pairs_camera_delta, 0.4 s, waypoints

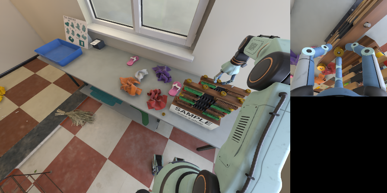R 517 -112 699, 0 55 84, -28 80 -53, 41, tips 0 -28 146, 25 14 147, -25 15 146. Base. Camera 774, 0 -55 -84

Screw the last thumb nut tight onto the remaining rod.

position x=+0 y=-2 z=-3 grip=-1 thumb thumb_x=+0 thumb_y=+0 thumb_z=+0 index index_x=+0 index_y=+0 index_z=+0 middle middle_x=+0 middle_y=+0 middle_z=+0 | base forward=+0 left=+0 turn_left=+0.0
